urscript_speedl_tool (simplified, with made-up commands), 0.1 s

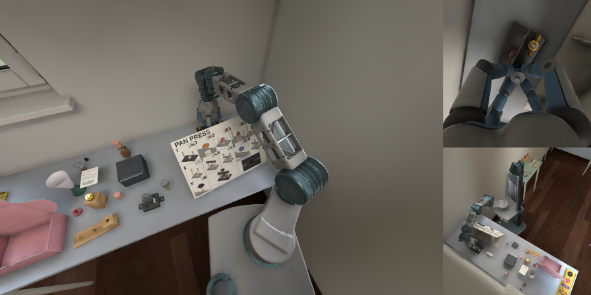R -66 629 617, 0 100 0, 4 0 -100, 24, tips 0 -21 158, 23 0 158, 0 22 158, -20 0 158. Base. Head -6 54. Camera 1555, 0 81 58, 100 0 0

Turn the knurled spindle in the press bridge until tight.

speedl(in_tool([0.004, 0.000, 0.000, 0.02, 0.00, 2.07]), a=5)
rq_move(243)
set_thumb([0.000, 0.035, -0.023])
set_index([-0.082, 0.000, -0.034])
set_middle([0.000, -0.072, -0.033])
set_ring([0.066, 0.000, -0.024])
set_base([0.000, 0.000, 0.00])
set_head([0.00, 0.00])
